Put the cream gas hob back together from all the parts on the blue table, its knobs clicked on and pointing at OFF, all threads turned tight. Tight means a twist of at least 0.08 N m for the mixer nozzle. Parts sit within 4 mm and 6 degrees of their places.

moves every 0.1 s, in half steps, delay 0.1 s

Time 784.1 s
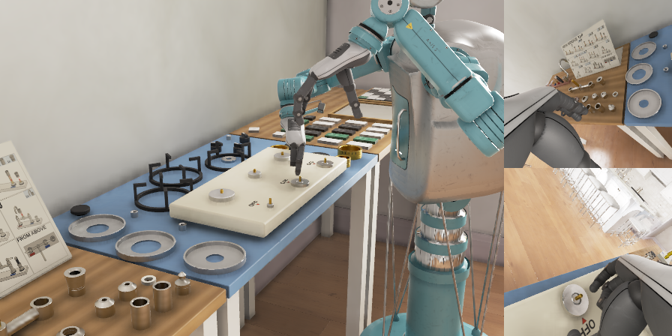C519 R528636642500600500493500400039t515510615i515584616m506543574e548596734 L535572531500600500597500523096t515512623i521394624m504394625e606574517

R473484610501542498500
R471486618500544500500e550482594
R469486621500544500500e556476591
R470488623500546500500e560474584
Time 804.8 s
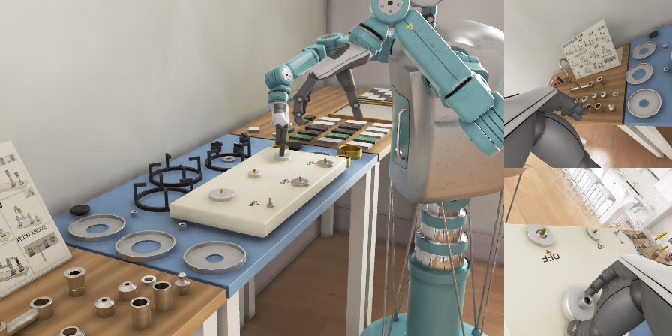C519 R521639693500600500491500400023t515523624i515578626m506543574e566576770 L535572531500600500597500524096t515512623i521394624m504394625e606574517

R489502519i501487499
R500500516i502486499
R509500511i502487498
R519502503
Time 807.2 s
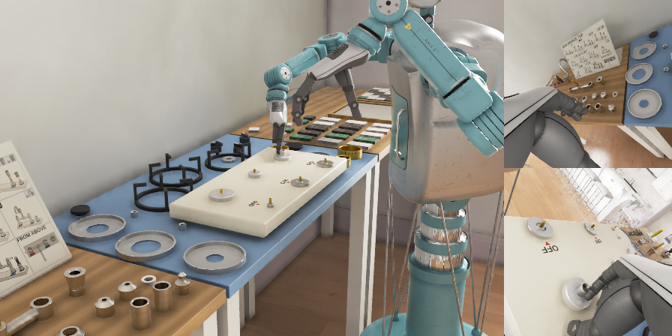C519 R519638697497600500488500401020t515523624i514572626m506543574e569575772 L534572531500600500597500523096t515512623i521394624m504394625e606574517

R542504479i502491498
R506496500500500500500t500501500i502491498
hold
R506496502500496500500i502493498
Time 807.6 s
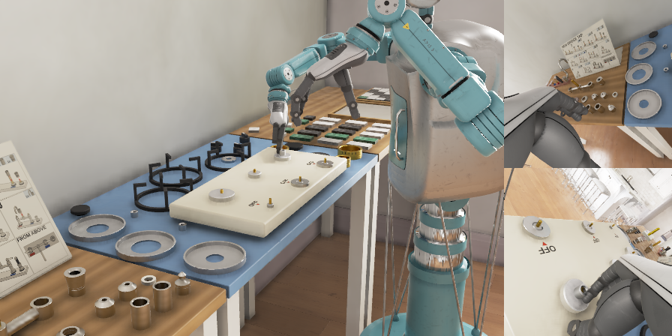C519 R519638696497600500485500401017t515523624i515568625m506543574e569575772 L534572532500600500597500523096t515512623i521394624m504394625e606574517

Rt500501500i501498499
Ri501501500
Ri500504501
R503494500501494496500i500506502
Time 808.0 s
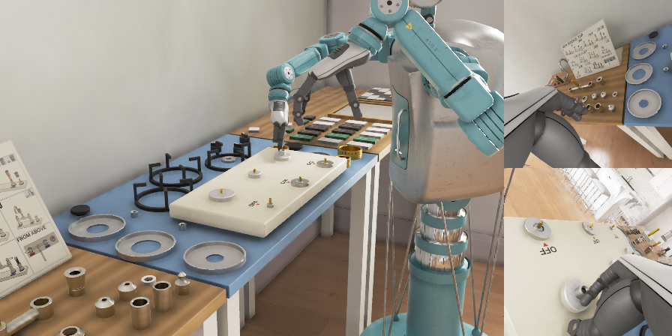C519 R519638696496600500487499401013t515524624i516560623m506543574e569575772 L535572531500600500597500523096t515512623i521394624m504394625e606574517

R501486498499488492500i500508502
R501480496i500509502
R504480490500496497500i499509502
R508492470i499508501
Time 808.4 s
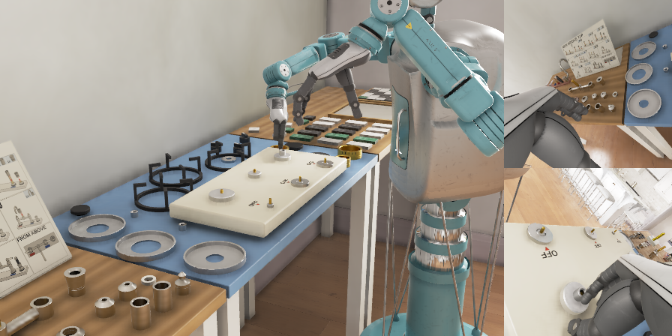C519 R520635696500600500492500400016t515524624i516567625m506543574e567575771 L535572531500600500597500523096t515512623i521394624m504394625e606574517

R511504451i499501500
R507520461
R503530484
R501524498i500498500
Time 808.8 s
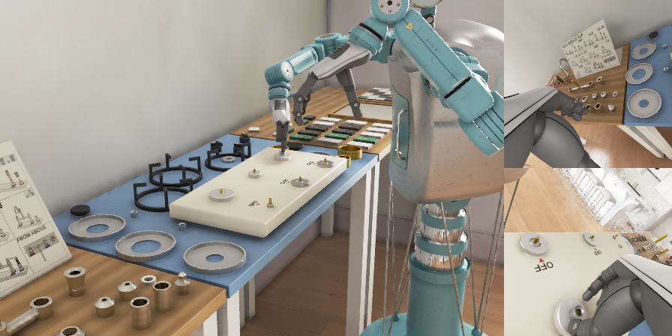C519 R521636689500600500492500400018t515524624i515571626m506543574e564576768 L535572531500600500597500523096t515512623i521394624m504394625e606574517

hold
R499500502
hold
hold
hold
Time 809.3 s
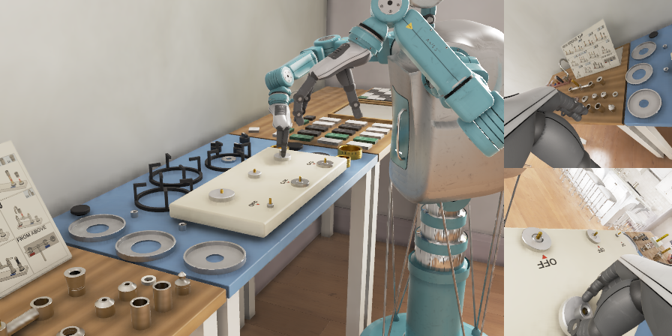C519 R522639689500600500492500400017t515524624i516569626m506543574e564577768 L535572531500600500597500523096t515512623i521394624m504394625e606574517

R498500509t500499500i500501500e503490505
R497498519e508490509
R497500524
R497500524
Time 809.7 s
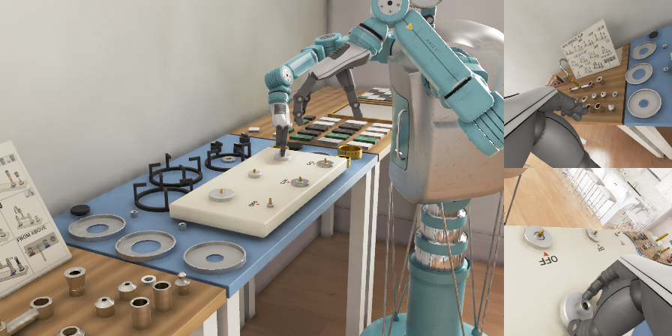C519 R521639691500600500492500400019t515524624i516571626m506543574e565576769 L535572531500600500597500523096t515512623i521394624m504394625e606574517

R492500522
R484502521i500494499
R482502521i499490498
R487502521i500487498
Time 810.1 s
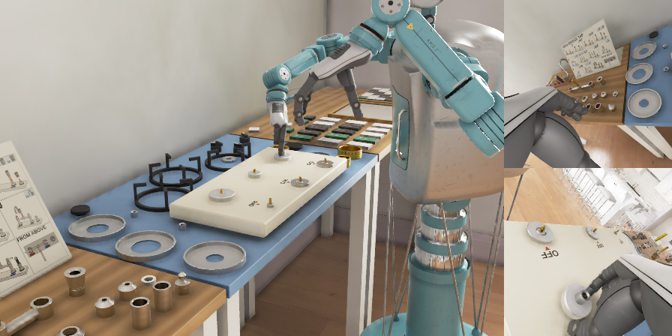C519 R519638695500600500492500400023t515523624i515580626m506543574e566576770 L535572531500600500597500524096t515512623i521394624m504394625e606574517

R501502514i501486498
R510500506i502490498
R517500499
R524502494i501499500
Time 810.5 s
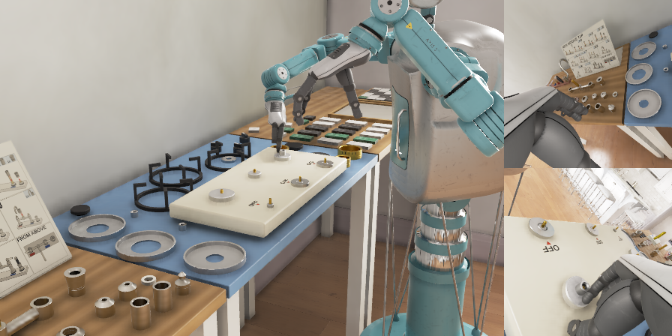C519 R519638698500600500492500400015t515523624i515564623m506543574e567576771 L535572531500600500597500523096t515512623i521394624m504394625e606574517

R526502488i500503501
R524502484i499507502
R519504482i499510503
R512504484i499512503
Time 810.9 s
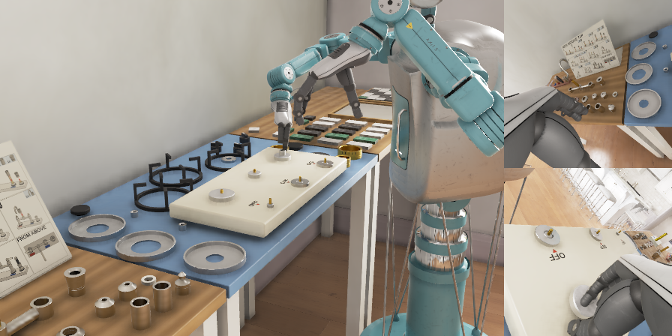C519 R524638696500600500492500400013t515523624i516560623m506543574e569576772 L535572531500600500597500523096t515512623i521394624m504394625e606574517

R499502486i498513503
R491500489i498511502
R484500497i498509501
R476500500
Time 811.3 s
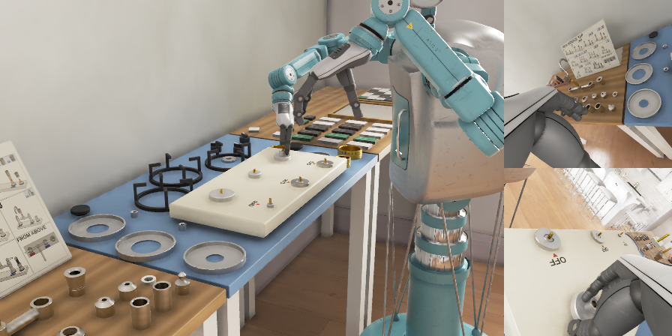C519 R524639693501600500492500400019t515523624i516571626m506543574e568576771 L535572531500600500597500523096t515512623i521394624m504394625e606574517

R478500494
R489500485i499498499
R497500479i499496499
R498500477i500495499
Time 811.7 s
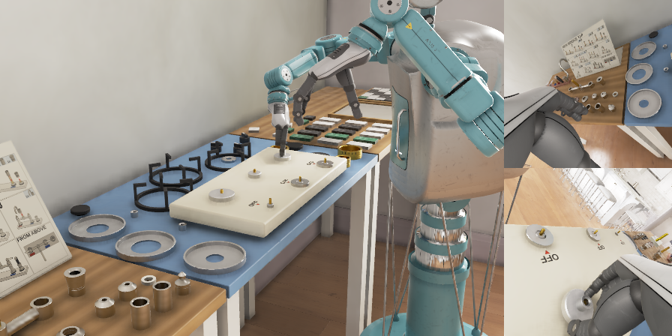C519 R521639692500600500492500400022t515523624i514576626m506543574e565577769 L535572531500600500597500523096t515512623i521394624m504394625e606574517

Ri501495500
hold
hold
hold
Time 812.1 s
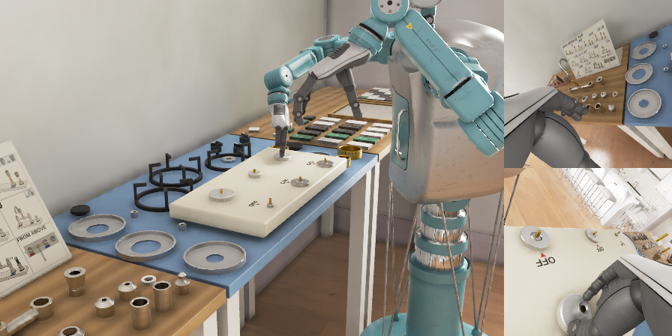C519 R521639689500600500492500400019t515523624i515572626m506543574e564577768 L535572531500600500597500523096t515512623i521394624m504394625e606574517

Ri500499500
R501500498t500504500i500494500
R501500498500502500500
Rt500505500i500494500
Rt500504500i500494500
Rt500504500i500494500
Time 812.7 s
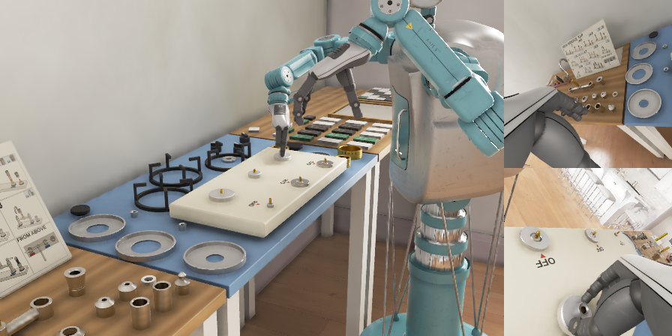C519 R521639689500600500491500400013t515527624i515566626m506543574e564577768 L535572531500600500597500523096t515512623i521394624m504394625e606574517

Rt500504500i501493500
Rt500504500i500498499
R500500500500502500500t500501500i500496499
R500502500500506500500t501510497i502488496m500500498
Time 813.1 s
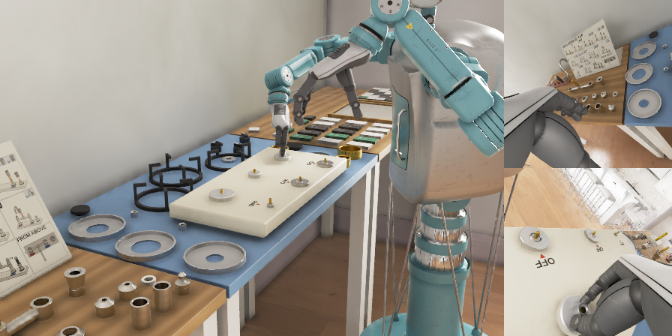C519 R521639689500600500491500400007t515530625i516561626m506543574e564577768 L535572531500600500597500523096t515512623i521394624m504394625e606574517

R500500500500514500500t502519493i504479492m500500497e503492503
R500500500500528500500t503524491i505474489m500500497
R500500500500542500500m500500497
R499500502500552500500t502521493i503478491m500500497
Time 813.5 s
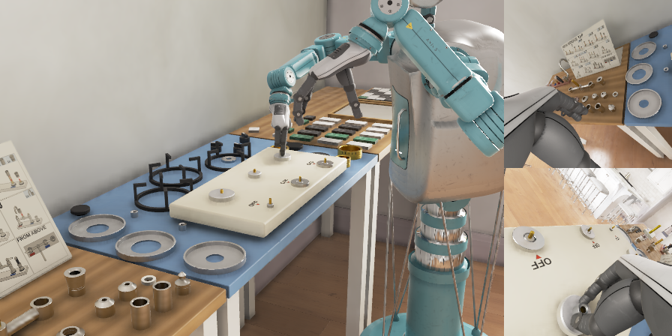C519 R521639689500600500477500403004t516532624i516559625m506544571e566575769 L535572531500600500597500523096t515512623i521394624m504394625e606574517

R497500503500558500500t502522491i504477490m500500497
R497500503500560500500t503524491i505476490m500500497
R497500503500560500500m500500497
R497500503502546501500t505521493i502478491m500500497
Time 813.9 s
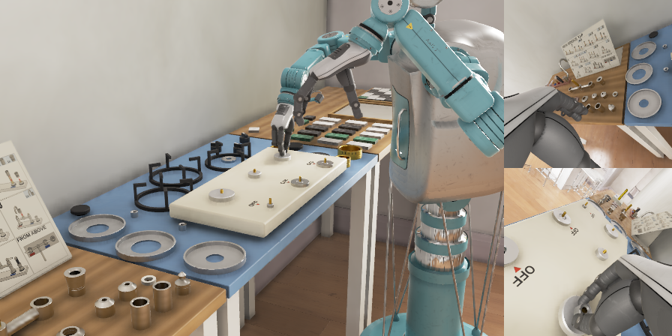C519 R521639689501600500444500417003t513533624i518559626m506544568e568575771 L535572531500600500597500523096t515512623i521394624m504394625e606574517

R496500505502524501500t507523491i505476489m500500497
Rm500500497
R496500505m500501498
hold
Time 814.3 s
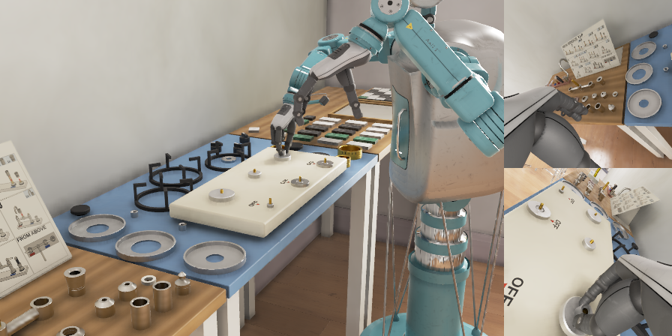C519 R521639688500600499429500430004t512532624i516558625m506544564e568577771 L535572531500600500597500523096t515512623i521394624m504394625e606574517

Rt506518494i503482493
Rt502506498i501494498
R496498507t500499500i500501500m500499501
R496496507t500499500i500501500
R498492506t500498500i500501500
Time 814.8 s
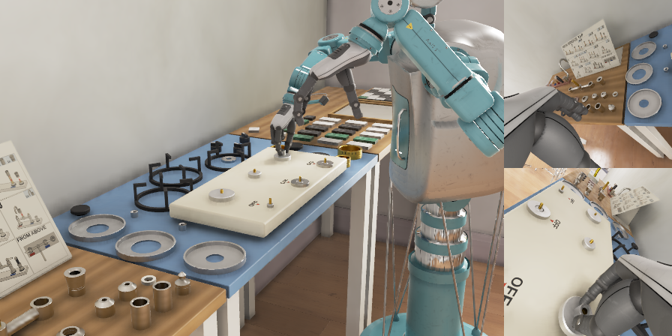C519 R521639689500600500428500430007t513531624i516561626m506544564e568577771 L535572531500600500597500523096t515512623i521394624m504394625e606574517

R500486503t500498500i500500499e499486502
R499480504500502500500t500495500i499504499m500500501
R493482523500510500500t501490500i499511499m500498503
R484488549500518500500t502486500i500516499m500500507
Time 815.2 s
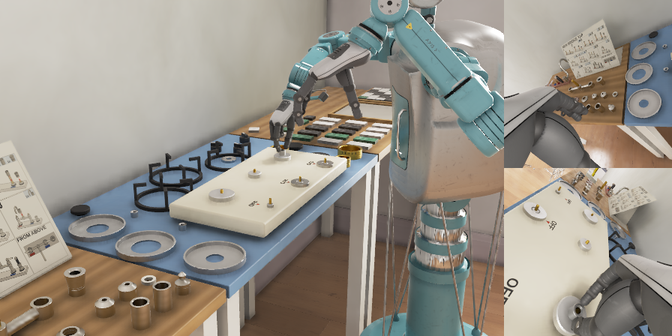C519 R520635691500600500426500433015t513525624i515567625m506543565e569574772 L535572531500600500597500523096t515512623i521394624m504394625e606574517

R473492580500530500500t502490500i500512500m500500506
R466492600500540500500i500506500m500501506
R461492615500546500500t501499500
R456494623500548500500
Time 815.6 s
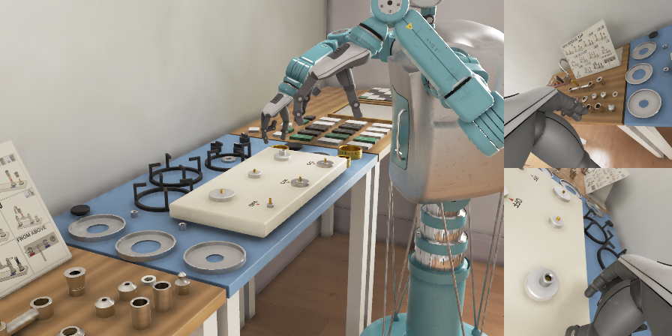C519 R515633707500600500413500450030t514516624i515578625m506543572e576573777 L535572531500600500597500523096t515512623i521394624m504394625e606574517

R456500626501548498500m500500501e543490521
R456506626500550500500e532490515
R456514626502550501500
R456522626502550501500
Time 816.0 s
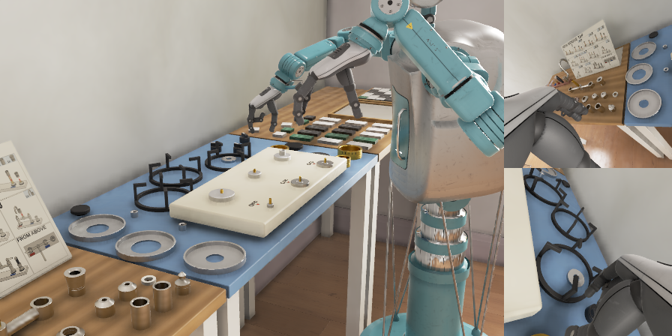C519 R504634737500600499401500488030t515516624i515578625m506543574e586571782 L535572531500600500597500523096t515512623i521394624m504394625e606574517

R456526623502548501500
R459530620501546498500
R462530607501542498500
R467528593502538501500
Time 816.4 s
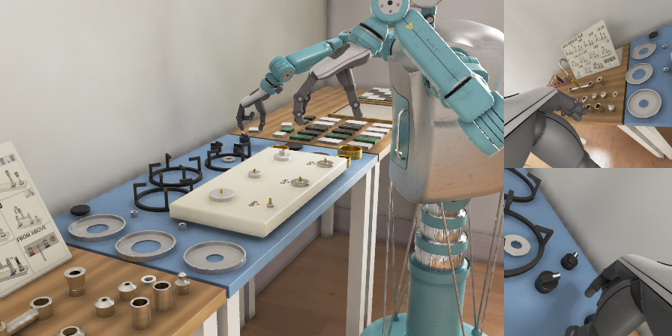C519 R497640760501600499402501518030t515516624i515578625m506543574e587573782 L535572531500600500597500523096t515512623i521394624m504394625e606574517

R474524570502528501500
R481518550502520501500e485502492
R490510526
R496502510502504501500
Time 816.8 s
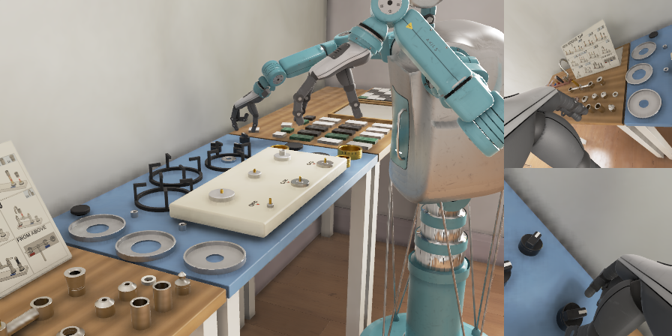C519 R492644773500600499407501537030t515516624i515578625m506543574e583575781 L535572531500600500597500523096t515512623i521394624m504394625e606574517

hold
hold
R500500497
hold
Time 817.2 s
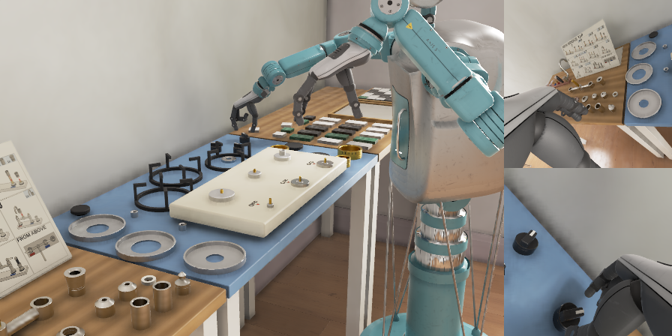C519 R492644774500600500407500537030t515516624i515578625m506543574e583575781 L535572531500600500597500523096t515512623i521394624m504394625e606574517

R501508498
R498524499
R498534499
R500532500
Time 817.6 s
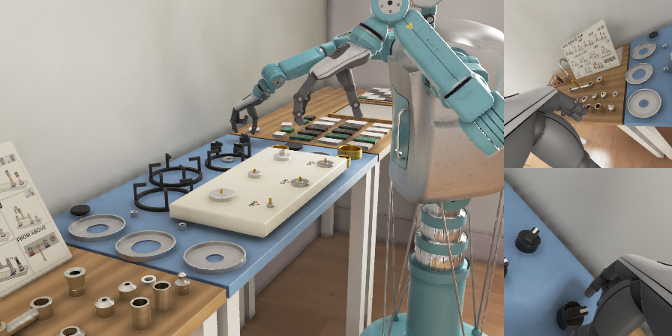C519 R491647774500600500407500537030t515516624i515578625m506543574e582575780 L535572531500600500597500523096t515512623i521394624m504394625e606574517

R500524500
R500518500
R500512500
R500506500
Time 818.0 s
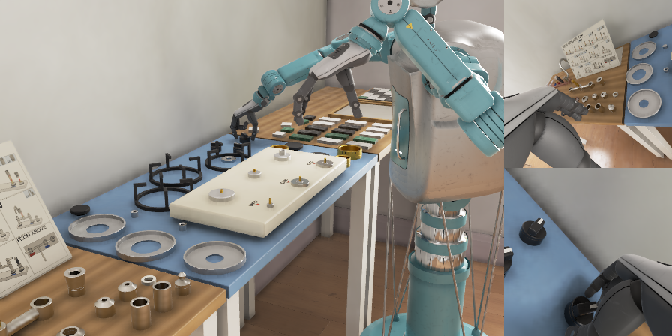C519 R491652774500600500407500537030t515516624i515578625m506543574e581577779 L535572531500600500597500523096t515512623i521394624m504394625e606574517

hold
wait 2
Rt500505500i500495500
hold
hold
